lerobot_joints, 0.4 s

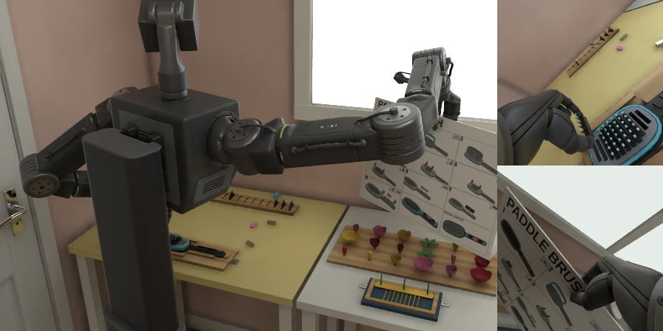R joints 120 71 -106 92 86 -68 23, 558 -402 1283, 0 0 -100, 100 0 0, 0, tips 12 30 105, 16 42 105, 4 41 103, -11 38 102, -23 41 92. L joints -57 32 9 131 -3 -45 50, 233 340 881, 0 0 -100, -94 -33 0, 21, tips 13 -16 104, 13 -63 106, 5 -38 52, -8 -35 47, -18 -35 43. Torso joints 871. Base. Camera -708 -958 1758, 66 64 -40, 68 -73 -4
{"right_j1.pos": 120.4, "right_j2.pos": 70.5, "right_j3.pos": -105.5, "right_j4.pos": 92.2, "right_j5.pos": 86.5, "right_j6.pos": -68.2, "right_j7.pos": 22.6, "right_grip.pos": 0, "right_thumb_x.pos": 12.1, "right_thumb_y.pos": 30.2, "right_thumb_z.pos": 104.6, "right_index_x.pos": 16.1, "right_index_y.pos": 41.9, "right_index_z.pos": 105.3, "right_middle_x.pos": 3.7, "right_middle_y.pos": 41.2, "right_middle_z.pos": 102.5, "right_ring_x.pos": -10.9, "right_ring_y.pos": 37.8, "right_ring_z.pos": 101.9, "right_little_x.pos": -23.4, "right_little_y.pos": 41.3, "right_little_z.pos": 91.6, "left_j1.pos": -56.9, "left_j2.pos": 32.4, "left_j3.pos": 9.0, "left_j4.pos": 130.7, "left_j5.pos": -2.8, "left_j6.pos": -44.7, "left_j7.pos": 50.1, "left_grip.pos": 27, "left_thumb_x.pos": 12.7, "left_thumb_y.pos": -16.3, "left_thumb_z.pos": 104.4, "left_index_x.pos": 13.4, "left_index_y.pos": -62.6, "left_index_z.pos": 105.5, "left_middle_x.pos": 5.3, "left_middle_y.pos": -38.1, "left_middle_z.pos": 52.5, "left_ring_x.pos": -8.5, "left_ring_y.pos": -35.1, "left_ring_z.pos": 47.3, "left_little_x.pos": -18.2, "left_little_y.pos": -34.8, "left_little_z.pos": 42.8, "t1.pos": 871.5, "forward.pos": 0.0, "left.pos": 0.0, "turn_left.pos": 0.0}

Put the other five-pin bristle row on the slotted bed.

{"right_j1.pos": 120.5, "right_j2.pos": 70.5, "right_j3.pos": -105.5, "right_j4.pos": 92.2, "right_j5.pos": 86.4, "right_j6.pos": -68.2, "right_j7.pos": 22.7, "right_grip.pos": 0, "right_thumb_x.pos": 12.0, "right_thumb_y.pos": 45.3, "right_thumb_z.pos": 98.5, "right_index_x.pos": 16.3, "right_index_y.pos": 32.2, "right_index_z.pos": 101.7, "right_middle_x.pos": 3.8, "right_middle_y.pos": 39.8, "right_middle_z.pos": 101.8, "right_ring_x.pos": -10.3, "right_ring_y.pos": 35.4, "right_ring_z.pos": 100.9, "right_little_x.pos": -23.3, "right_little_y.pos": 41.2, "right_little_z.pos": 91.5, "left_j1.pos": -58.9, "left_j2.pos": 28.0, "left_j3.pos": 7.5, "left_j4.pos": 127.1, "left_j5.pos": -7.4, "left_j6.pos": -39.0, "left_j7.pos": 49.8, "left_grip.pos": 8, "left_thumb_x.pos": 15.7, "left_thumb_y.pos": -32.3, "left_thumb_z.pos": 101.4, "left_index_x.pos": 14.8, "left_index_y.pos": -47.3, "left_index_z.pos": 102.4, "left_middle_x.pos": 5.2, "left_middle_y.pos": -37.6, "left_middle_z.pos": 52.9, "left_ring_x.pos": -8.5, "left_ring_y.pos": -36.1, "left_ring_z.pos": 46.3, "left_little_x.pos": -17.9, "left_little_y.pos": -34.8, "left_little_z.pos": 42.6, "t1.pos": 871.6, "forward.pos": 0.1, "left.pos": 0.2, "turn_left.pos": 0.0}
